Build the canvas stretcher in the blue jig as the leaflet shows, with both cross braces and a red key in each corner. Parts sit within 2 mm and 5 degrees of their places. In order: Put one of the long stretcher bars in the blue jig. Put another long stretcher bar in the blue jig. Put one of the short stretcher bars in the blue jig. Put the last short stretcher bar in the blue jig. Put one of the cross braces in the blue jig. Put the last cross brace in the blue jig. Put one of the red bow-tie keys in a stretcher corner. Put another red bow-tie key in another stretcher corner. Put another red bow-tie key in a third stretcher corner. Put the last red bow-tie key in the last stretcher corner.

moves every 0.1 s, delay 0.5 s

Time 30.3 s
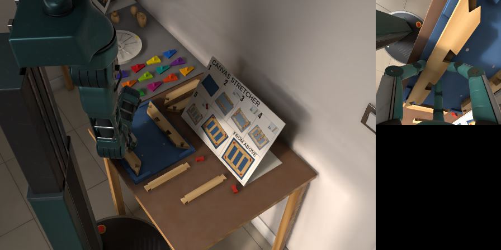C550 R438853523507600505582491557047t500463652i524514652m474515651e442779466

Ri497492498m500493499
R502499500498501502500i497492498m500493499
R503499500496502505500i497492498m500493499
R503500500497502505500i497492498m500493499
R501503500i497492498m500493499
R500504500i497492498m500493499
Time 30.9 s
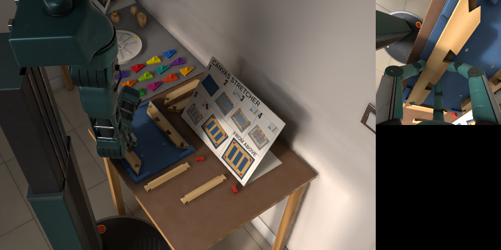C550 R438853523507600505582491557047t500463652i524514652m474515651e442779466

R500503500i497492498m500493499
R500502500i497492498m500493499
R500502499i497492498m500493499
R500502500i497492498m500493499
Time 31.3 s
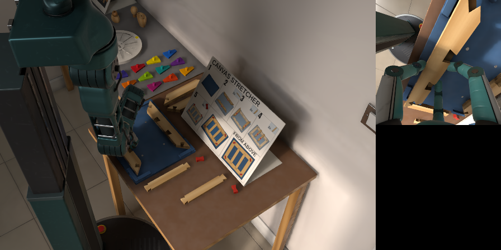C550 R439853523503600502583497555047t500463652i524514652m474515651e443779468

R499501501i497492498m500493499
R499502501i497492498m500493499
R500503500i497492498m500493499
R500504499i497492498m500493499
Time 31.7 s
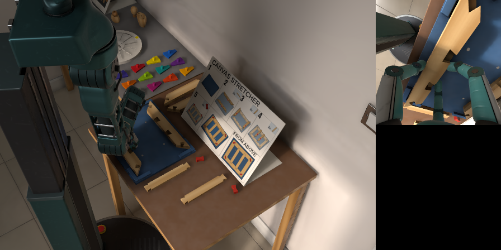C550 R439854523502600502583497555047t500463652i524514652m474515651e443779469

R499504499i497492498m500493499
Ri497492498m500493499
R499501499i497492498m500493499
Ri497492498m500493499
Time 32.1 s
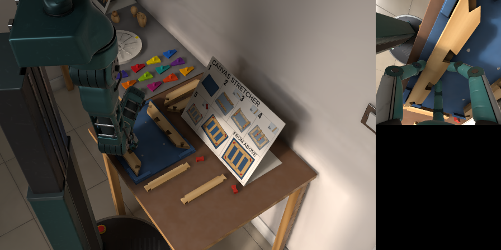C550 R439855523502600502583497555047t500463652i524514652m474515651e443779469

Ri497492498m500493499
Ri497492498m500493499
Ri497492498m500493499
Ri497492498m500493499
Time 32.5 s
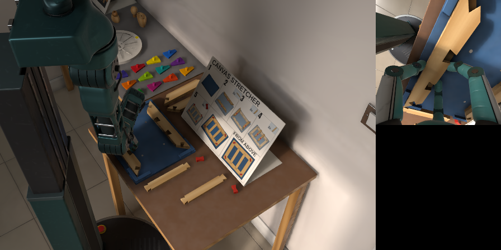C550 R439857523502600502583497555047t500463652i524514652m474515651e443779469

Ri497492498m500493499
R500500499i497492498m500493499
Ri497492498m500493499
R500500499i497492498m500493499
Ri497492498m500493499
Ri497492498m500493499
Ri497492498m500493499
Rt500508498i498495499m500496499
Rt500501500i500499500m500499500
Rt500499500i501500500m499500500
Rt500499500i501501500m498501500
Rt500499500i502501500m498501500
Rt500498500i503501500m497502500
Rt500494500i510506500m492505501
Ri513507500m490506501
Rt500498500i510506500m493504501
R500500500t500502499i504502500m497502500
R500499500t500503500
